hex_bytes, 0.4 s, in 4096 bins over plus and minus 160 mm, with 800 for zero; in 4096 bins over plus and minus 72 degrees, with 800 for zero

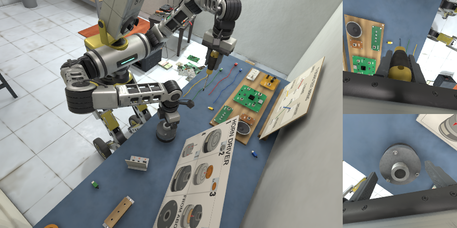R 49 677 495, 0 100 0, 39 0 -92, 101. L 209 446 642, 0 100 0, -81 0 59, 32. Base. Camera 1538, 8 77 64, 99 -10 0

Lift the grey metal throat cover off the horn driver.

7FB7FD7FE8097FB801C87800800800800800800D71800800800
